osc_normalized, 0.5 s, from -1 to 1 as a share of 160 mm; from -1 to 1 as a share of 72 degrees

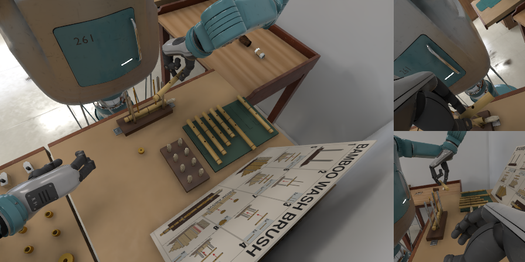R 375 -204 133, -72 27 -65, 35 94 0, 28, tips 15 26 124, 24 68 126, 6 68 125. L 309 125 165, -1 0 -100, 92 39 -1, 2, tips 15 -35 123, 16 -58 124, 7 -45 63. Base. Camera 678 -138 586, -39 39 -84, 60 79 9

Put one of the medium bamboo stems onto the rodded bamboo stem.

[0.000, 0.000, 0.000, 0.000, 0.000, 0.000, 0.43, 0.000, 0.000, 0.000, 0.000, 0.000, 0.000, 0.000, 0.000, 0.000, -0.179, -0.433, 0.045, 0.002, -0.001, -0.268, 1.00, 0.000, 0.000, 0.000, 0.000, 0.000, 0.000, 0.000, 0.000, 0.000, 0.000, 0.000, 0.000]
